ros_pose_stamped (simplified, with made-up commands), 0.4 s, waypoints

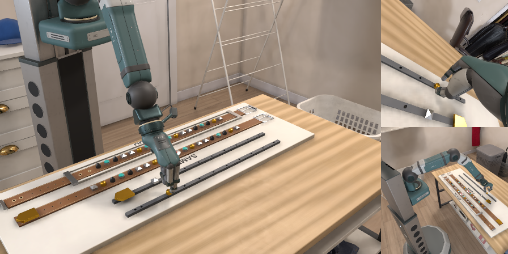R 667 -315 774, 1 0 -100, 88 -48 1, 13, tips 15 27 124, 15 66 125, 7 44 74. Base. Camera 1165 -978 1382, -48 74 -47, 84 55 0
pose: {position: {x: 0.6669, y: -0.3145, z: 0.7740}, orientation: {x: 0.860, y: 0.510, z: 0.003, w: 0.004}}
gripper: {position: 0.0127}
thumb: {thumb_x: 0.0150, thumb_y: 0.0272, thumb_z: 0.1245}
index: {index_x: 0.0149, index_y: 0.0661, index_z: 0.1254}
middle: {middle_x: 0.0065, middle_y: 0.0437, middle_z: 0.0739}
base: {forward: 0.0000, left: 0.0000, turn_left: 0.000}

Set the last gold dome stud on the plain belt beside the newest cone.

pose: {position: {x: 0.6667, y: -0.3139, z: 0.7574}, orientation: {x: 0.860, y: 0.510, z: 0.002, w: 0.005}}
gripper: {position: 0.0123}
thumb: {thumb_x: 0.0152, thumb_y: 0.0271, thumb_z: 0.1245}
index: {index_x: 0.0147, index_y: 0.0662, index_z: 0.1254}
middle: {middle_x: 0.0065, middle_y: 0.0437, middle_z: 0.0740}
